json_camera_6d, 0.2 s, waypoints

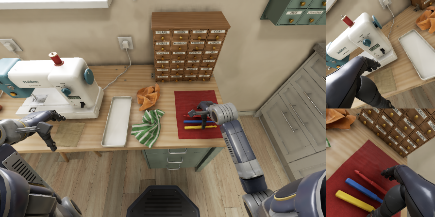R 194 43 732, 0 57 82, -1 -82 57, 96, tips 15 -12 123, 21 106 124, 4 106 125, -12 107 122, -28 103 103. L -379 85 518, 0 57 82, 17 81 -56, 96, tips 15 12 123, 21 -106 124, 4 -106 125, -13 -107 122, -28 -104 102. Base. Head 0 55. Camera 904, 0 -57 -82
{"right": {"position": [0.194, 0.043, 0.732], "rotation": [-1.000, 0.012, -0.009, -0.015, -0.822, 0.569], "gripper": 0.096, "thumb": [0.015, -0.012, 0.123], "index": [0.021, 0.106, 0.124], "middle": [0.004, 0.106, 0.125], "ring": [-0.012, 0.107, 0.122], "little": [-0.028, 0.103, 0.103]}, "left": {"position": [-0.379, 0.085, 0.518], "rotation": [0.985, -0.141, 0.099, 0.172, 0.807, -0.564], "gripper": 0.096, "thumb": [0.015, 0.012, 0.123], "index": [0.021, -0.106, 0.124], "middle": [0.004, -0.106, 0.125], "ring": [-0.013, -0.107, 0.122], "little": [-0.028, -0.104, 0.102]}, "base": [0.000, 0.000, 0.000], "head": [0.001, 0.961]}

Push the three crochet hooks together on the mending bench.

{"right": {"position": [0.192, 0.049, 0.740], "rotation": [-1.000, 0.009, -0.007, -0.011, -0.820, 0.572], "gripper": 0.096, "thumb": [0.015, -0.011, 0.123], "index": [0.021, 0.104, 0.125], "middle": [0.004, 0.105, 0.125], "ring": [-0.012, 0.106, 0.122], "little": [-0.028, 0.103, 0.103]}, "left": {"position": [-0.379, 0.085, 0.518], "rotation": [0.985, -0.135, 0.106, 0.171, 0.811, -0.560], "gripper": 0.096, "thumb": [0.015, 0.012, 0.123], "index": [0.021, -0.106, 0.124], "middle": [0.004, -0.106, 0.125], "ring": [-0.013, -0.107, 0.122], "little": [-0.028, -0.104, 0.102]}, "base": [0.000, 0.000, 0.000], "head": [0.001, 0.961]}
